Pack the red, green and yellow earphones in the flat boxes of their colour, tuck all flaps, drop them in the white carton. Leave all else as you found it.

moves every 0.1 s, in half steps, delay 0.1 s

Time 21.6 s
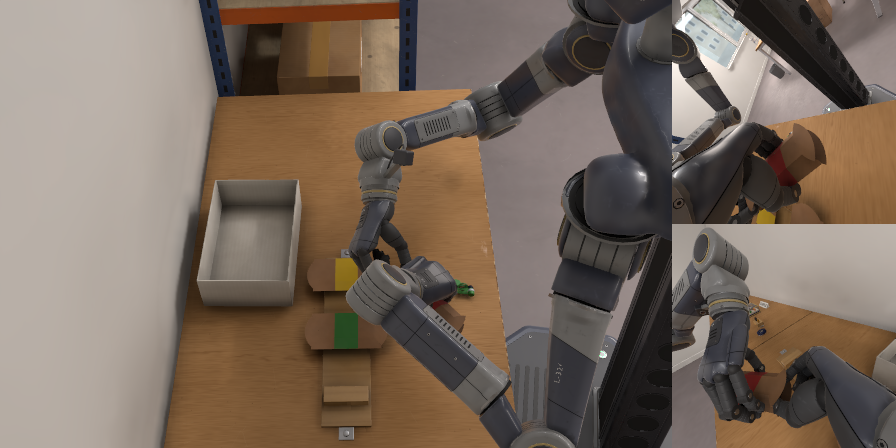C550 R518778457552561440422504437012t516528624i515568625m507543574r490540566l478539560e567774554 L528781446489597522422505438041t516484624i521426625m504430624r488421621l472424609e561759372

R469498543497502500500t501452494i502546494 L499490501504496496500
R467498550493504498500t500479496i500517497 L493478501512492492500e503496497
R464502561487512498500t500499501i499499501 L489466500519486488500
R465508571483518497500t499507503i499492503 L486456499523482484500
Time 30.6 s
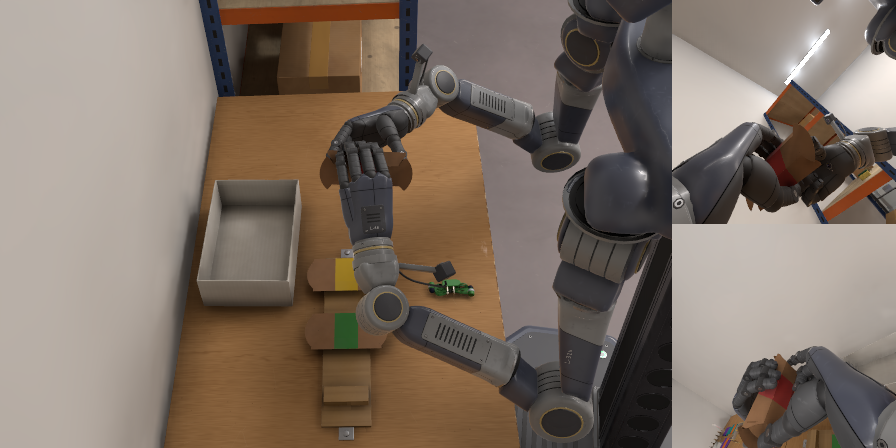C550 R507734481498497400400495502072t516487623i516606623m507543574r490540566l478539560e595786543 L507734482481518597494598481041t516484624i521427625m504430624r487422621l473424609e576784406

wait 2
Rt499506501i499496501
Rt499510502i499488502
Rt500509501
Rt500503501i500494501
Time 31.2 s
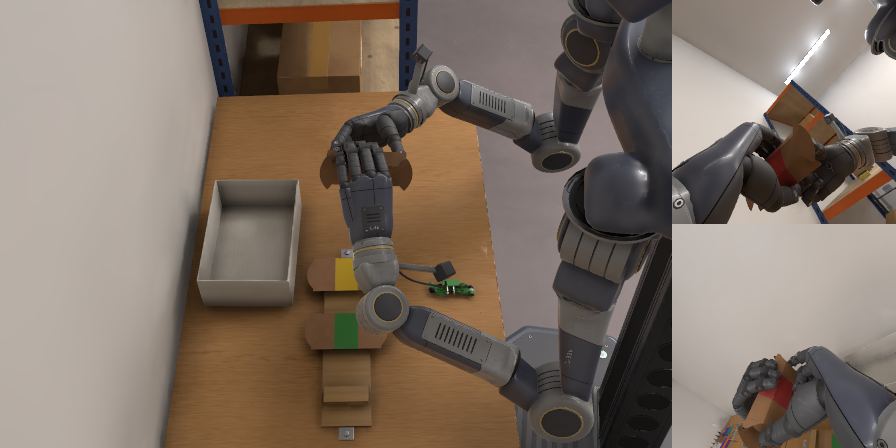C550 R507734481498497400400495502064t515492624i515601625m507543574r490540566l478539560e595786543 L507734482481518597494598481041t516484624i521427625m504430624r487422621l473424609e576784406

Rt500512502i500488502m500500499r500500499l500500499
Rt501528502i502473502m500500497r500500497l501500497 Lt499484498r501502500
Rt502542499i503459499
Rt502542499i503459498m500500497r500500497l501501497
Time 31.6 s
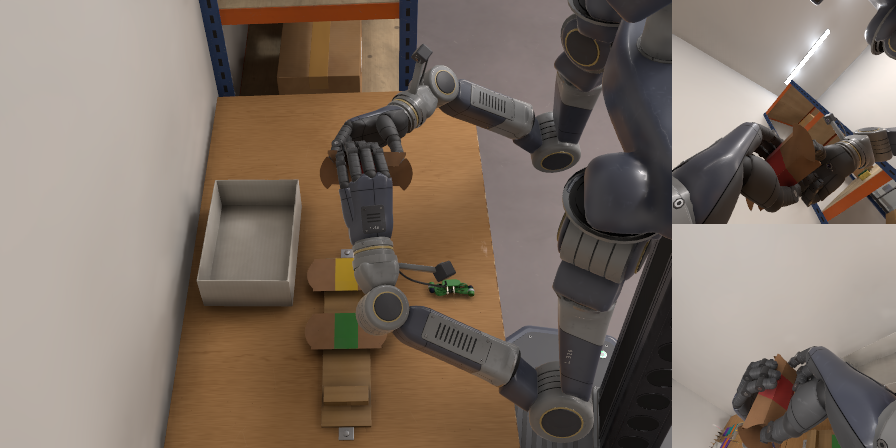C550 R507734481498497400400495502060t515495624i515598625m507543573r490540565l479539558e595786543 L507734482481518597494598481041t516484624i521427625m504430624r488422621l473424609e576784406

Rm500500497r500500497
Rm500500497l500500498
Rm500500497r500500497l500500498
hold
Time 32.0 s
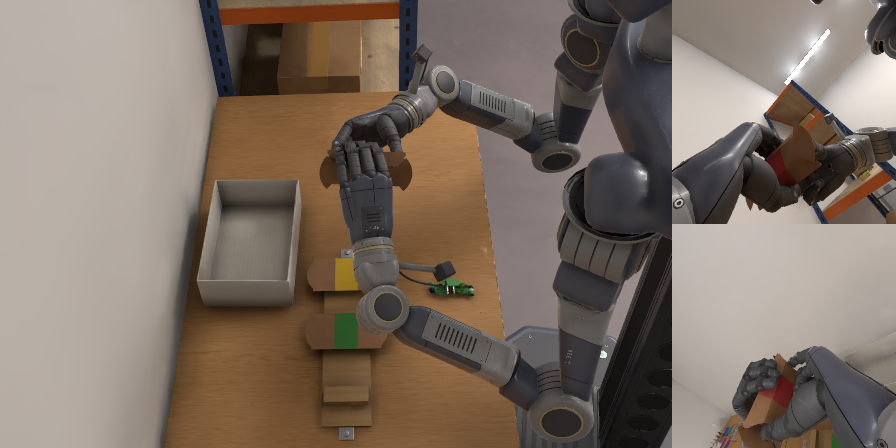C550 R507734481498497400400495503059t515496625i516597625m507543569r490540561l479540555e595786543 L507734482481518597494598481041t515484624i521427625m504430624r488421621l473424609e576784406

Rm500500497r500501497l500501498
hold
hold
Rm500501498r500501498l500501498
hold
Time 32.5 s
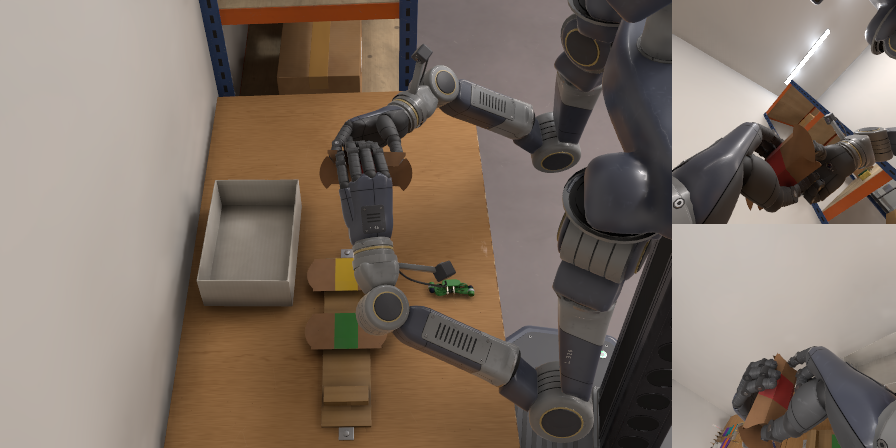C550 R507734481498497400400495503059t515496625i516597625m507544564r490541557l478541552e595786543 L507734482481518597494598481041t515484624i521427625m504430624r488421621l473424609e576784406

hold
Rt503540499m500501499r499502499
hold
hold
Lt501484498i500510499
hold
R501498499
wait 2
Rt503537500i501462499
Rt501516502i500483502
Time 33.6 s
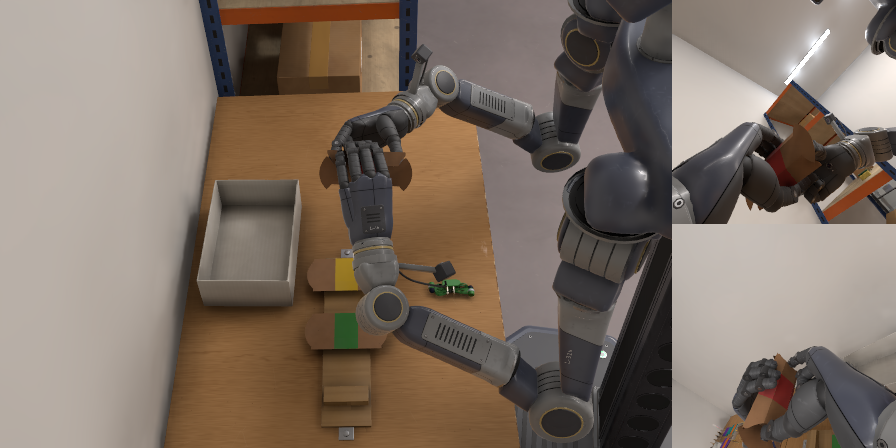C550 R507734481498497400400495503060t515496625i516597625m507545563r489543556l478542551e595786543 L507734482481518597494598481041t515484624i521426625m504430624r488421621l473424609e576784406

R503498500t500499500i501500500
Rt500499500i501502500
Rt500498500i500503500
Rt500498500i500503500
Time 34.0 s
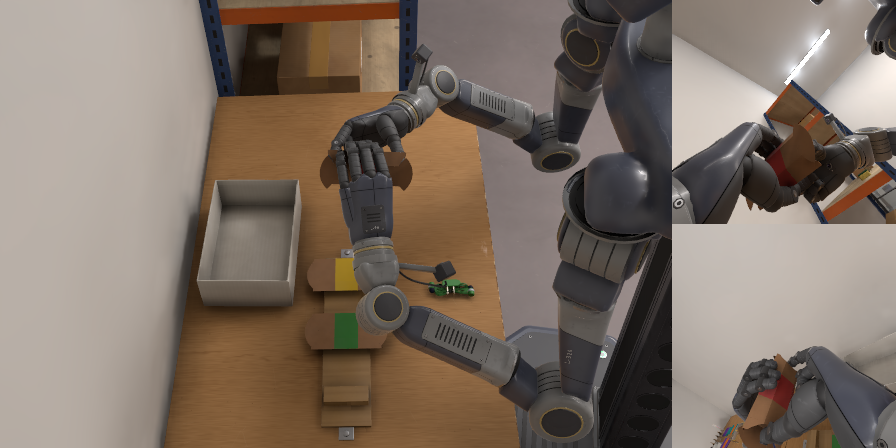C550 R507734481498497400400495503065t515493624i516600625m507545563r489543556l478542551e595786543 L507734482481518597494598481041t515484624i521426625m504430624r488421621l473424609e576784406

Rt501496499i500506498m500499504r500499502l500499501
Rt501496499i500504499m500499506r500498506l501498505
Rm500500506r500499504l500499504
Rt500499500m500500506r501497504l500499503
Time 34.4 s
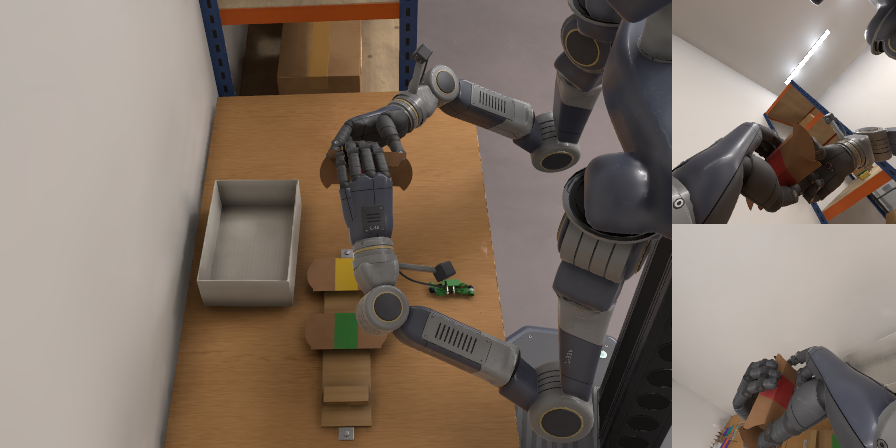C550 R507734481498497400400495502072t515488623i516606623m507544567r490542560l478540554e595786543 L507734482481518597494598481041t515484624i521426625m504430624r488421621l473424609e576784406

Rm500499505r501498504l501498503
Rm500499504
Rr500500502l501499502
R504498507r500500502l500500501
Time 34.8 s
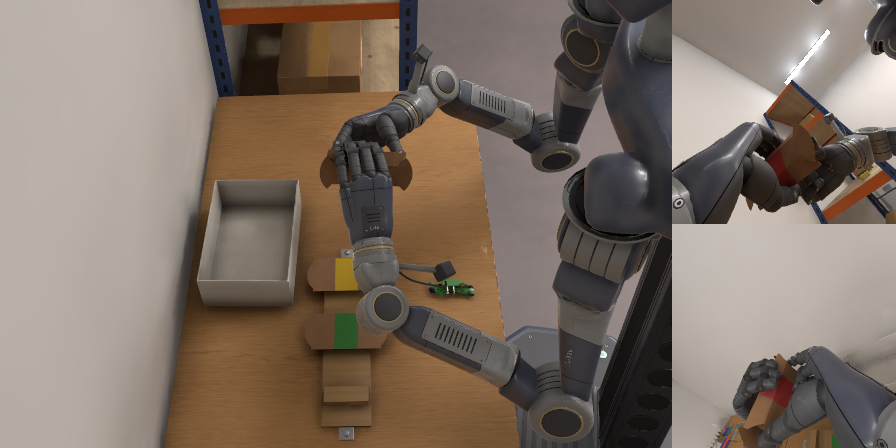C550 R507734481498497400400495502072t515488623i516606624m507543573r491540564l479538557e595786543 L507734482481518597494598481041t515484624i521426625m504430624r488421621l473424609e576784406

R504496519l500501501
R503496535
R502494550500500503500r499501501l500501501
R500498559510498502500 L501512507492498500500e495496486
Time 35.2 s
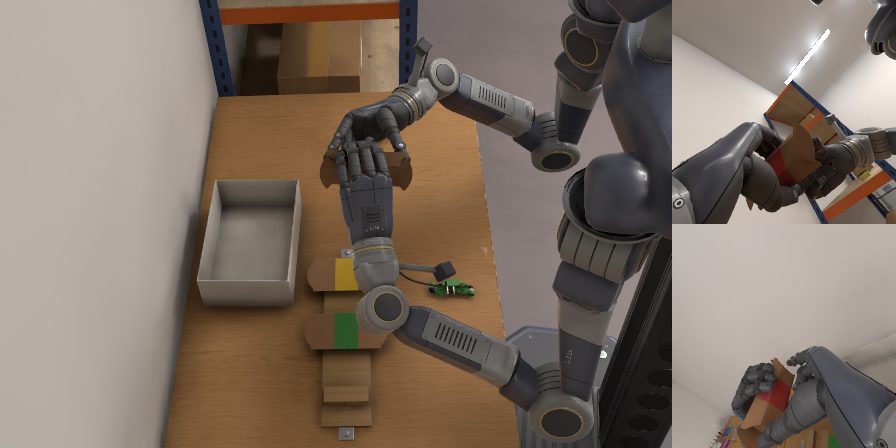C550 R507733487498497400400495503071t515488623i516606624m507543574r491540565l479539559e596786544 L507734482481518597494598481041t515484624i521426625m504430624r488421621l473424609e576784406

R499506564524498500500 L498530518479498501500e488492475
R496516566541500500500 L493554534460496498500t502484498i499511498l500502500e473482459
R495522568552500501500 L490576551443496498500
R495524568559498500500 L488588558435494497500
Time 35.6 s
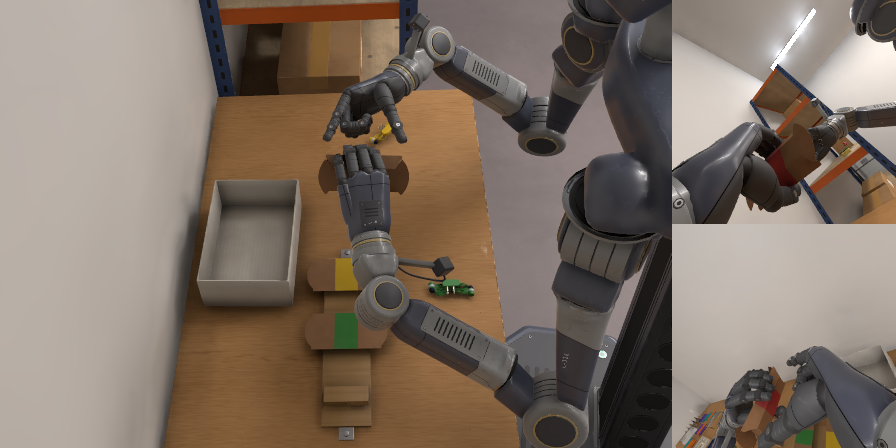C550 R506736501498519402400494501071t515488623i516606624m507543574r490540566l478539559e592784552 L505744487480538590496592460041t516484624i521426625m504430624r488422621l473424609e574782401

R495524568561498498500e463448589 L489594559434494496500
R495526568562498500500e469444581 L489594559434494496500
R495528565561498501500e472446570 L488594560432494497500
R493528563559500500500e475446561 L488594563432494497500
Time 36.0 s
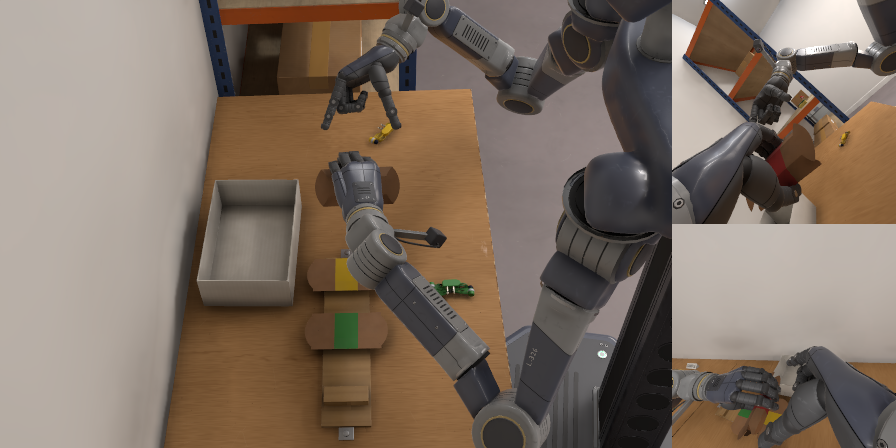C550 R504744517499561421400495497071t515488623i516606624m507543574r490540566l478539559e584773570 L502766499479578560501561421041t517484624i521427625m504430624r488422621l472424609e555771389

R493528563559500500500 L488596563432492497500
R493528563559498500500 L488598560436492499500t500483498r500503499
R495528562559498500500 L488602558442494499500
R495530559562500500500 L494596541458496498500
